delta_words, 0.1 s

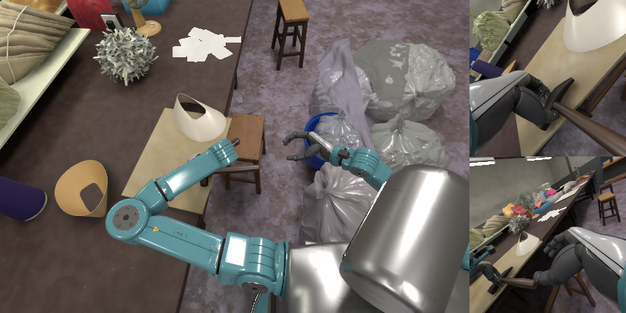R 137 667 399, -93 35 -8, -6 5 100, 47, tips 15 16 124, 21 78 125, 4 78 125. L -157 753 363, 0 100 -7, 93 -3 -37, 29, tips 14 -26 125, 21 -72 126, 4 -66 125. Camera 785, -5 87 49, 100 6 0

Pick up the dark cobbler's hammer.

R right 0 open 1t500500500i500500500m500500500 L up 1 tipaway 0 open 2t500501500i500498500m500498500
